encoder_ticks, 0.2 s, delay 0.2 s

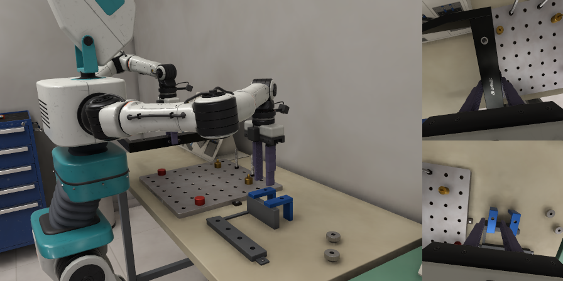R joints 100 66 -95 102 -86 93 -141, 450 -356 966, 0 0 -100, -6 -100 0, 44. L joints 119 34 -108 115 -69 80 69, 383 117 1006, 0 -1 -100, -11 -99 1, 51. Torso joints 361. Base. Camera -185 -1121 1337, 50 83 -24, 85 -53 -5
3183,2794,966,3204,1075,3104,447,44,3403,2440,824,3356,1268,2954,2829,51,361,0,0,2048

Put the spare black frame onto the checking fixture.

3183,2797,966,3206,1076,3104,447,44,3387,2280,819,3163,1296,2953,2985,41,361,0,0,2048
